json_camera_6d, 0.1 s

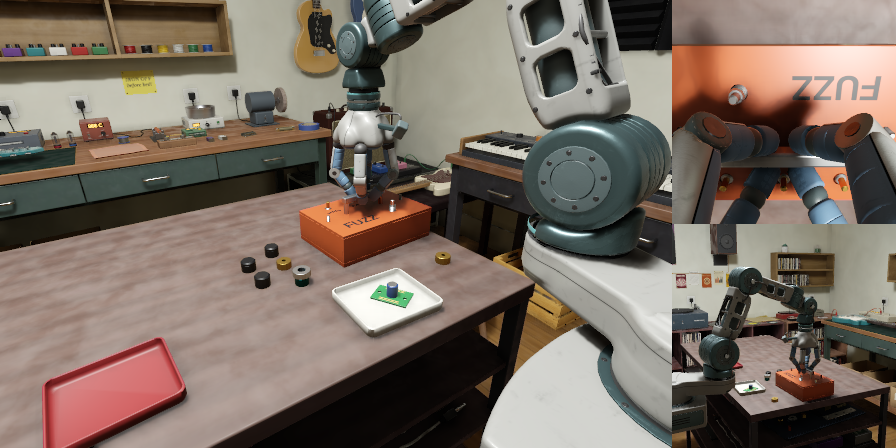R 54 -61 746, 3 91 41, -98 -5 17, 17, tips 0 -18 156, 18 0 157, 0 18 156, -18 0 156. Base. Camera 1222, -3 -91 -41
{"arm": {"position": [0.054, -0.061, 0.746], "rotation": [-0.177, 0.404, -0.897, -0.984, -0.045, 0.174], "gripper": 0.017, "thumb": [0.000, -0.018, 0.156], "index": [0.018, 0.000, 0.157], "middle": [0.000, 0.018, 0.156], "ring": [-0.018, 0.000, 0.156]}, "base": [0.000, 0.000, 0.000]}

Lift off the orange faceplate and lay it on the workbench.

{"arm": {"position": [0.054, -0.069, 0.742], "rotation": [-0.177, 0.405, -0.897, -0.984, -0.045, 0.174], "gripper": 0.002, "thumb": [0.000, -0.002, 0.147], "index": [-0.009, 0.000, 0.139], "middle": [0.000, -0.008, 0.140], "ring": [0.008, 0.000, 0.140]}, "base": [0.000, 0.000, 0.000]}
